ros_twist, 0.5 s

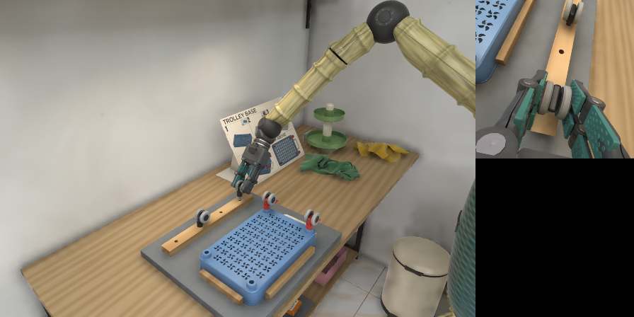R 821 3 100, 4 66 -75, 100 -6 0, 31. Camera 218 773 691, 56 -70 -44, -79 -62 -2

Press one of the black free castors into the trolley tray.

twist: {linear: {x: -0.090, y: 0.098, z: 0.120}, angular: {x: -0.01, y: 0.01, z: 0.00}}
gripper: {position: 0.021}
